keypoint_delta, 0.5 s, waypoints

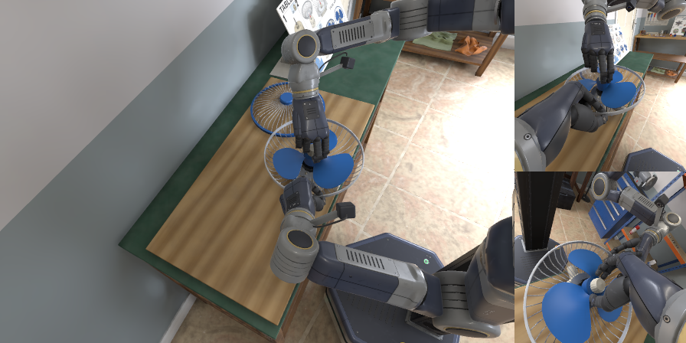R 87 588 451, 0 100 0, 17 0 -99, 40, tips 15 19 124, 24 74 125, 7 74 125, -10 40 66, -22 39 59. L 86 609 325, 50 80 34, 36 17 -92, 0, tips 15 -38 124, 17 -51 125, 6 -44 64, -10 -42 57, -22 -42 52. Base. Camera 757, -8 83 55, 100 10 0

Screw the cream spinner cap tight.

R499498500470501477531500520t500500500i500500500m500499500r500500500l501499501 L500500500501501495498499504t502493498i501508497m500500500r500500500l500500500 B500500500
